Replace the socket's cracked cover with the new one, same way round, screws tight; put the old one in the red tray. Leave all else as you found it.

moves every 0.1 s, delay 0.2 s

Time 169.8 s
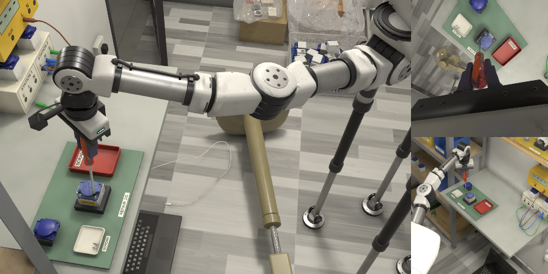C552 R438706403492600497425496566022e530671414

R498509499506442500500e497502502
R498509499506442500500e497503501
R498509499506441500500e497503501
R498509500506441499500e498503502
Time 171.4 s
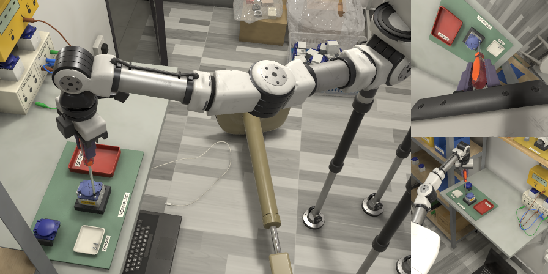C552 R438706403492600497572504431022e529671415

R497508500507442501500e500502499
R497508500506442501500e500501499
R497509500506442501500e500503498
R498509500506441501500e500504497
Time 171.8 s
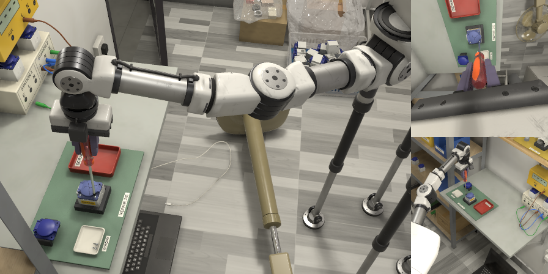C552 R438706403492600497600508505022e529672414

R497509500506445501500
R497509500504464501500
hold
hold
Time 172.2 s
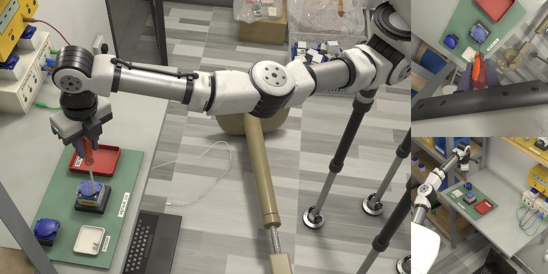C552 R438706403493600497566507575022e529671415

hold
R498504499
R498500499
R498497499
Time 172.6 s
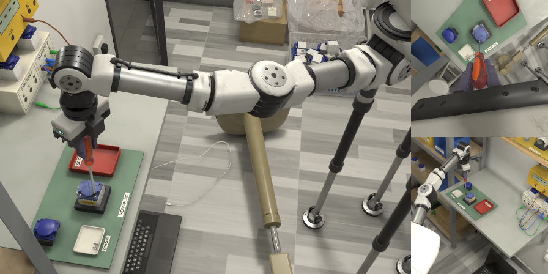C552 R438706403493600497556507582022e529671415

R499495500500503501500
R499495500498522501500
R500498499496542500500
R499500500495554499500
